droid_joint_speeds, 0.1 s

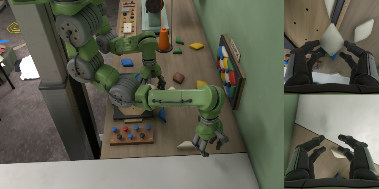R joints 23 -6 53 61 135 128 -98, 503 -377 869, 10 -3 -99, -87 -49 -7, 34, tips 18 -25 147, 18 25 147, -18 25 147, -18 -25 147. L joints -45 -23 38 103 124 146 6, 301 -42 867, 4 -10 -99, 95 30 1, 60, tips 18 38 147, 18 -38 147, -18 -31 146, -18 31 146. Torso joints 728. Base. Camera 301 -971 1704, -4 73 -68, 100 0 -6

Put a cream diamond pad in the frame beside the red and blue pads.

[0.00, 0.01, -0.01, -0.01, 0.00, 0.00, 0.00, 0.72, 0.000, 0.000, 0.000, 0.000, 0.000, 0.000, 0.000, 0.000, 0.000, 0.000, 0.000, 0.000, 0.08, -0.86, -0.03, 0.80, 0.24, -0.19, -0.50, 0.64, 0.000, 0.000, 0.000, 0.000, -0.019, 0.010, 0.000, 0.000, 0.000, 0.000, 0.000, 0.000, 0.000, 0.000, 0.000, 0.00]
